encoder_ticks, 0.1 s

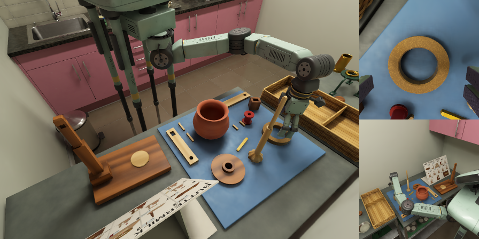R joints -48 100 83 74 82 99 -59, 820 110 81, 0 -1 -100, 53 -85 0, 120. Torso joints 619. Base. Camera 910 -485 622, -52 44 -73, 67 74 -4
1502,3185,2993,2886,2981,3179,1378,120,619,0,0,2048

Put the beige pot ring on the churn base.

1501,3183,2994,2888,2983,3177,1377,120,618,0,0,2048
